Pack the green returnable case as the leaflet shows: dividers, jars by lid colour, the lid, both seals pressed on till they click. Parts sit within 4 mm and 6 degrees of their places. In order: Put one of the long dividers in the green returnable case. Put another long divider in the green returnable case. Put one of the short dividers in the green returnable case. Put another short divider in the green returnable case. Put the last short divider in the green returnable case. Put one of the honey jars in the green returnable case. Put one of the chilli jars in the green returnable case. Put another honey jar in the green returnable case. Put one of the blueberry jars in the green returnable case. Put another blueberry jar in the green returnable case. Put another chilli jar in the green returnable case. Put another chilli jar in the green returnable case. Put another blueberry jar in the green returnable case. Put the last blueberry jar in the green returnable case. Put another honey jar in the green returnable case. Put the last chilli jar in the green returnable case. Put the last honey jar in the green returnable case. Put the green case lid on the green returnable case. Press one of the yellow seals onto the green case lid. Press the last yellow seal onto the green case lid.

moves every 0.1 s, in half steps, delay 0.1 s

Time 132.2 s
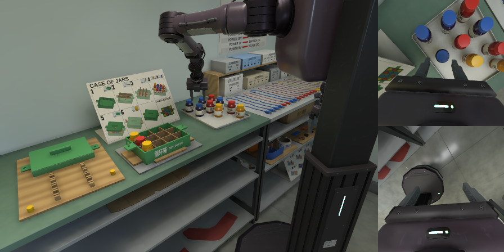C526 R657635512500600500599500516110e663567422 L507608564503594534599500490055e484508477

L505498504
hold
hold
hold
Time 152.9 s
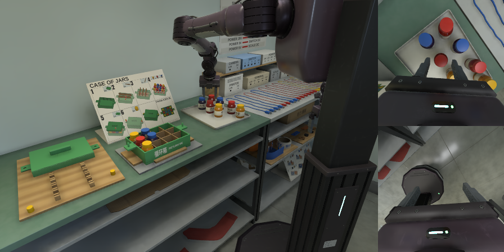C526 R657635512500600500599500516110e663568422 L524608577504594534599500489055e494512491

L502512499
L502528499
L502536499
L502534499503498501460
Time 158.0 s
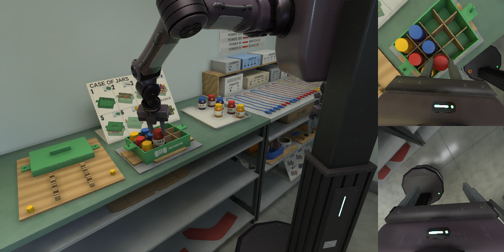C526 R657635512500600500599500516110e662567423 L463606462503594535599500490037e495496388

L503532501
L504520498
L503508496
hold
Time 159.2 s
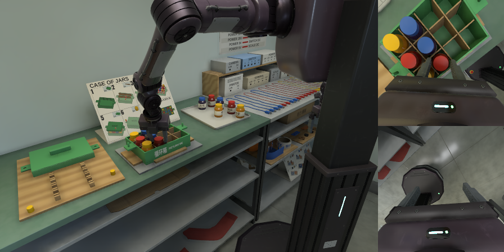C526 R657635512500600500599500516110e662568423 L463615462503594534600501490049e492498392

L503488501
L503470501
L504448500e520488478
L509428504e526484473
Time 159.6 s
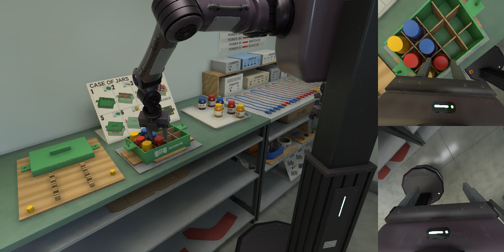C526 R657635512500600500599500516110e662568423 L463610462503594534599501490049e493497391

L516420514e523480479
L525424526e517482485
L537436541502500499506
L552452561
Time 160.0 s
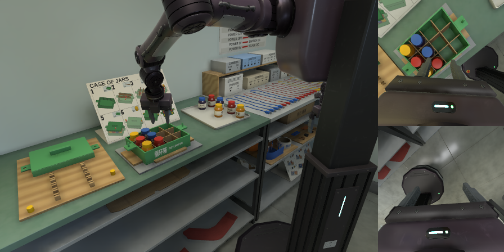C526 R657635512500600500599500516110e662567423 L467594467502594534600501490049e498493386

L560472572
L566490579
L568504579e455520548
L568512579e450524560
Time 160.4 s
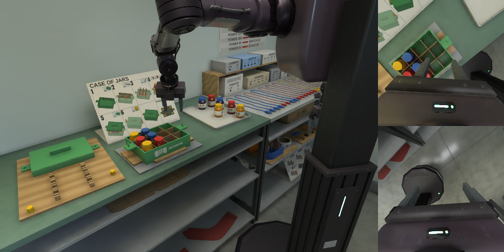C526 R657635512500600500599500516110e663567423 L481589483503594535600501490055e494494390

L568514579e447522575
L568516579e449520583
L567516578
L567514578
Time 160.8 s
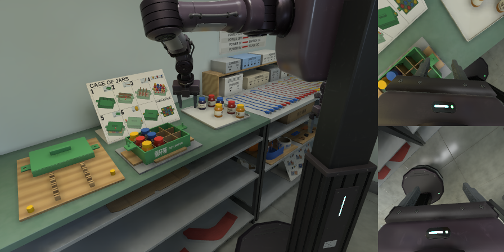C526 R657635512500600500599500516110e663567423 L495593501503594534600500490055e482499406

L569514577
L569514577
L567516578
L567516578
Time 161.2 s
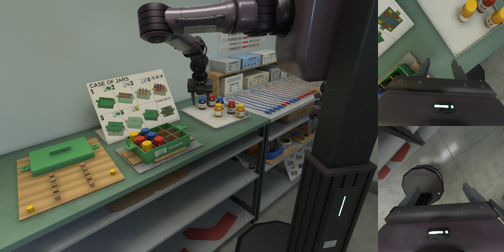C526 R657635512500600500599500516110e663567423 L510597519503594534600501490055e475502431

L567514578
L567514578
L567514576e529516611
L567514578e537510609
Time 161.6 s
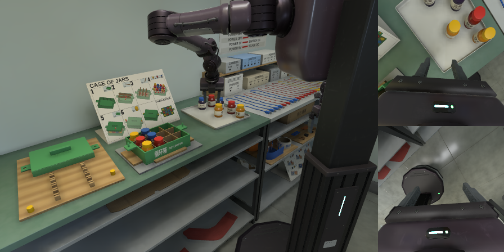C526 R657635512500600500599500516110e663567423 L525601536503594534600501490055e476507457

L567514578e546516602
L569514577e552516595
L568516575e560518588
L567514576
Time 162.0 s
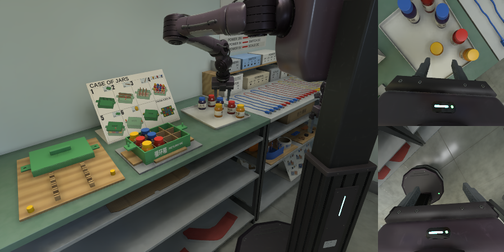C526 R657635512500600500599500516110e663567422 L540605554503594534600501490055e486510480

L561514570
L552510561
L538506543
L523502522
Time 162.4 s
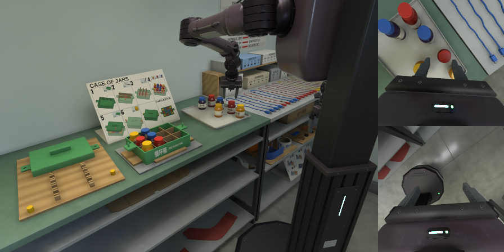C526 R657635512500600500599500516110e663567422 L553608569503594534600501490055e500514496

L509500509
hold
hold
hold
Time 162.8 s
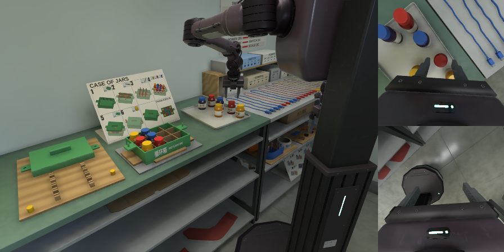C526 R657635512500600500599500516110e663567422 L555608572503594535600501490055e504515498

L502500499
L502506499
L502520499499502498500
L499532498
L499538498
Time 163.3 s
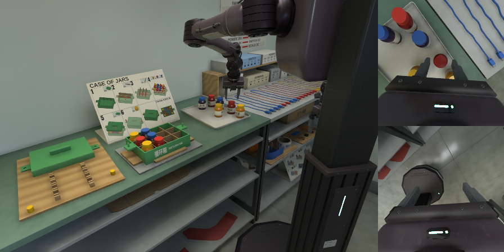C526 R657635512500600500599500516110e663567422 L555611572503594534599500489055e504516499

L500530500500500500460
L502516499500500500460
L501504497500500500460
hold
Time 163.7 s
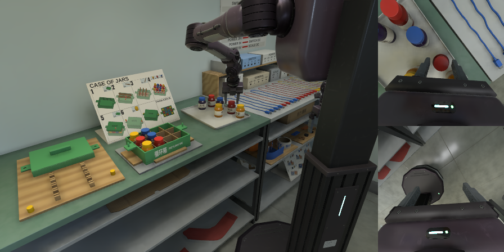C526 R657635512500600500599500516110e663567422 L555617572504594534599500489055e506519499

L501498497500500500460
L501498497500500500490
L501498497500500500490
L501498497500500500490
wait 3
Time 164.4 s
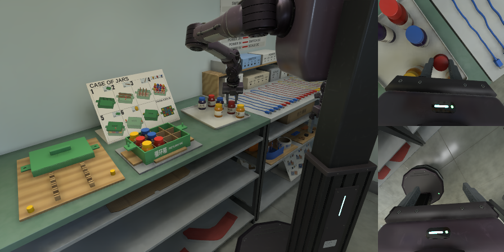C526 R657635512500600500599500516110e663567422 L555617572504594534599500489037e506519499

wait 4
L499498498
hold
hold
L498480496
L498458496
L496436493
L487424484
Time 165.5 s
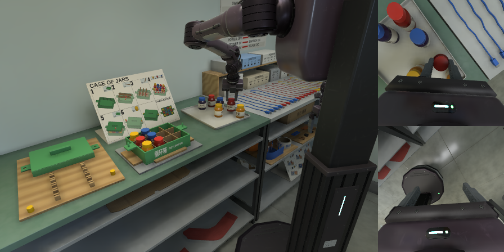C526 R657635512500600500599500516110e663567422 L554612571504594534599500489037e504517498

L471424475
L455436461
L439456448
L427470439e443478433
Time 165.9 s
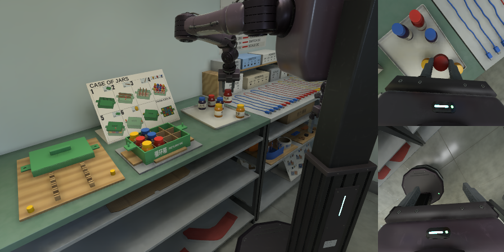C526 R657635512500600500599500516110e663567422 L546597565504594534599500489037e495510492

L423482434e445480425
L423492434
L422496432
L422496432
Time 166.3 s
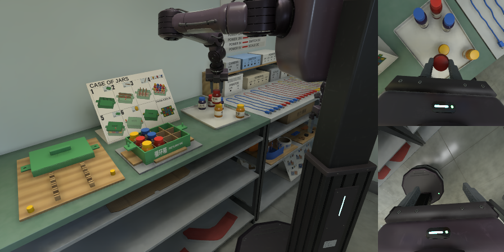C526 R657635512500600500599500516110e663567422 L529594551504594534599500489037e483506475

L423496434
L423496434
L423494434
L423494434
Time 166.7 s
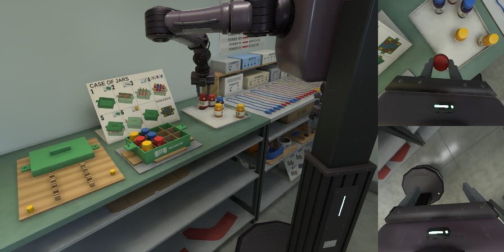C526 R657635512500600500599500516110e662567422 L511593536504594534599500489037e475504453

L423494434
L422494432
L423494434
L423496434
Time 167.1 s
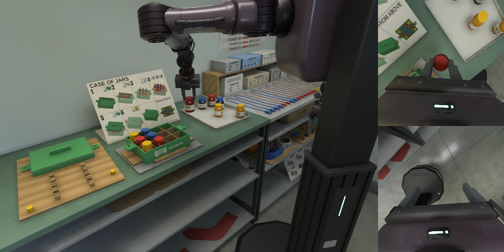C526 R657635512500600500599500516110e662567422 L493593522504594534599500489037e475502432

L423496434
Re499500503 L423494434e519496433
L422494432e519500441
L423494434
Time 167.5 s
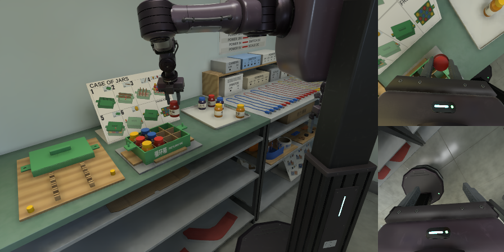C526 R657635512500600500599500516110e662567423 L475592507504594534599500489037e478501416

L426498435
L431502441
L450512456
L473518474
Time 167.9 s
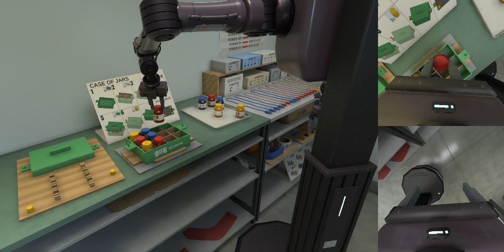C526 R657635512500600500599500516110e662567423 L458593494504594534599499489037e482499407

L489510488
hold
L502496499501500502500
hold
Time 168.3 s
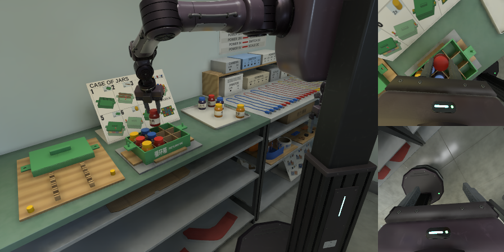C526 R657635512500600500599500516110e662567423 L456595492504594534599500489037e482499406

hold
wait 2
L504496500
hold
hold
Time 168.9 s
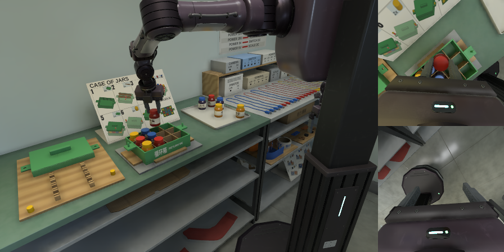C526 R657635512500600500599500516110e662567423 L456595492504594534599500489037e482499406

hold
L504510498
L504524500e494508505
L504528498500498500500
L502528499
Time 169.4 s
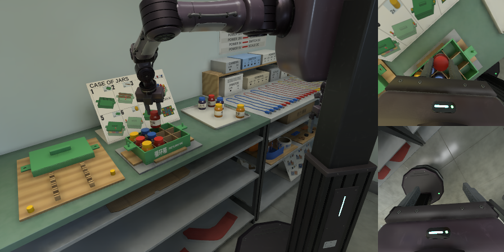C526 R657635512500600500599500516110e662567423 L456598492504594534599500489037e482499407

L503534496
L504538498
L504542498
L503542496
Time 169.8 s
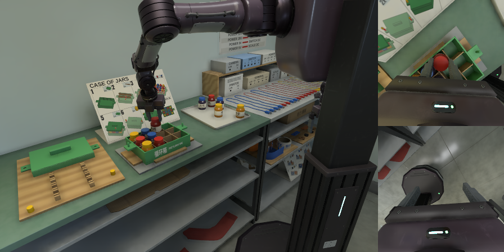C526 R657635512500600500599500516110e662567423 L456606492504594534599500490037e480500411

L501532497
L502520499
L504508498
hold
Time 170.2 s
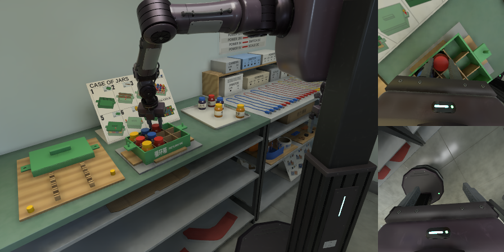C526 R657635512500600500599500516110e662567423 L456614492504594534599500490037e478501415

hold
L502498499500500500511
L502498499
hold
hold
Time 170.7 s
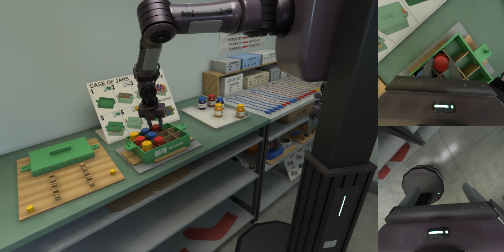C526 R657635512500600500599500516110e662567423 L456615492504594534600500490037e478501416

hold
hold
L504494498
L504480498
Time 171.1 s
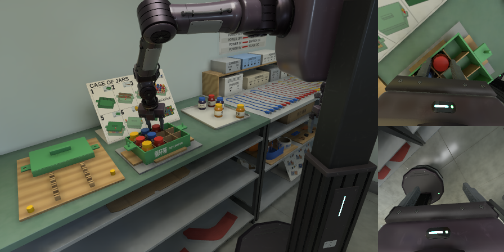C526 R657635512500600500599500516110e662567423 L456615492504594534599500490048e478501416

L502462499
L504440503e511502469
L509424509
L516422521
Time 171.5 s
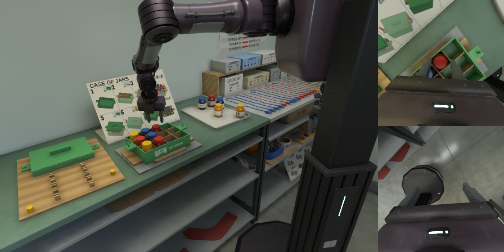C526 R657635512500600500599500516110e662567423 L457605493503594534600500490048e480500411

L523430535500500500507
L533444555
L541460571
L547482582
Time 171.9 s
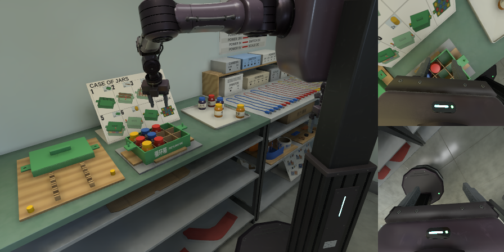C526 R657635512500600500599500516110e662568423 L462591503503594534600500490055e480500410

L552498586
L552510586
L551516584
L551518584
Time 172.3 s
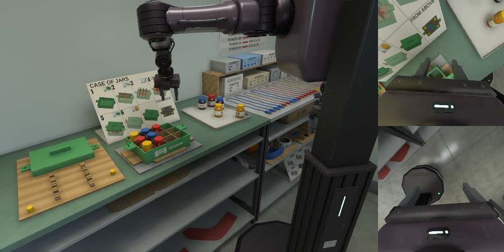C526 R657635512500600500599500516110e662567423 L473591522504594534599500490055e475502426

L552516586
L552518586e500508595
L549518585e508506597
L549516585
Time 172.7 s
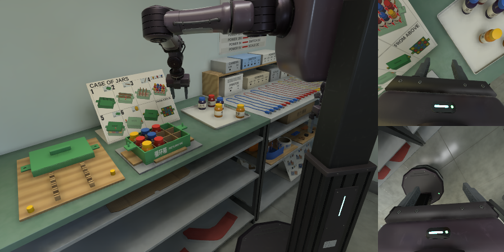C526 R657635512500600500599500516110e662567423 L484596542503594534599500490055e474504446

L551518584
L551516584
L551516584
L551518584
